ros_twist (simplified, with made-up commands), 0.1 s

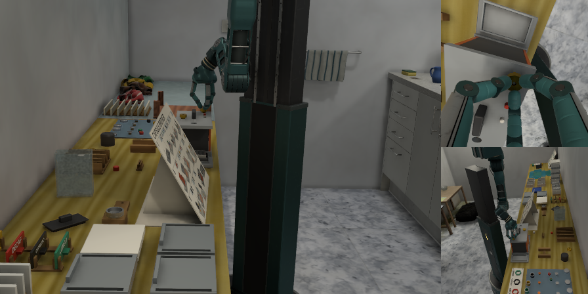R -84 -311 189, 0 0 -100, -51 86 0, 14, tips 0 -14 152, 14 8 153, -14 8 152. Base. Camera 1470 1143 620, -72 -63 -27, -66 75 3

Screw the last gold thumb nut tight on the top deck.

twist: {linear: {x: 0.003, y: -0.001, z: 0.011}, angular: {x: 0.02, y: 0.00, z: -2.16}}
gripper: {position: 0.014}
thumb: {thumb_x: 0.000, thumb_y: -0.010, thumb_z: -0.003}
index: {index_x: 0.000, index_y: 0.000, index_z: 0.000}
middle: {middle_x: 0.000, middle_y: 0.000, middle_z: 0.000}
cmd_vel: {linear: {x: 0.000, y: 0.000}, angular: {z: 0.00}}
